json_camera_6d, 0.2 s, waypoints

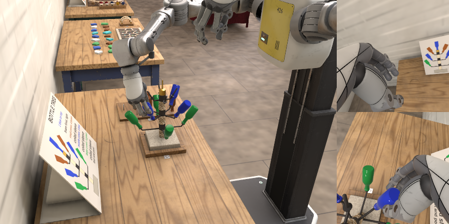R -81 -19 1248, 27 57 78, 1 80 -59, 29, tips 15 27 134, 26 71 136, 7 72 135, -11 47 60. L 109 -196 841, -12 80 59, 79 -29 54, 39, tips 14 -23 134, 26 -78 136, 7 -78 136, -11 -43 71. Base. Camera 1577, 1 -88 -48
{"right": {"position": [-0.081, -0.019, 1.248], "rotation": [0.962, -0.170, -0.215, 0.009, 0.805, -0.594], "gripper": 0.029, "thumb": [0.015, 0.027, 0.134], "index": [0.026, 0.071, 0.136], "middle": [0.007, 0.072, 0.135], "ring": [-0.011, 0.047, 0.060]}, "left": {"position": [0.109, -0.196, 0.841], "rotation": [-0.604, -0.532, 0.594, 0.788, -0.287, 0.544], "gripper": 0.039, "thumb": [0.014, -0.023, 0.134], "index": [0.026, -0.078, 0.136], "middle": [0.007, -0.078, 0.136], "ring": [-0.011, -0.043, 0.071]}, "base": [0.000, 0.000, 0.000]}

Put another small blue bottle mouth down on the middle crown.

{"right": {"position": [-0.085, -0.029, 1.238], "rotation": [0.962, -0.164, -0.216, 0.003, 0.803, -0.596], "gripper": 0.031, "thumb": [0.015, 0.025, 0.134], "index": [0.026, 0.073, 0.136], "middle": [0.007, 0.074, 0.135], "ring": [-0.011, 0.047, 0.060]}, "left": {"position": [0.109, -0.196, 0.841], "rotation": [-0.604, -0.532, 0.594, 0.788, -0.287, 0.545], "gripper": 0.039, "thumb": [0.014, -0.023, 0.134], "index": [0.026, -0.078, 0.136], "middle": [0.007, -0.078, 0.135], "ring": [-0.011, -0.044, 0.071]}, "base": [0.000, 0.000, 0.000]}
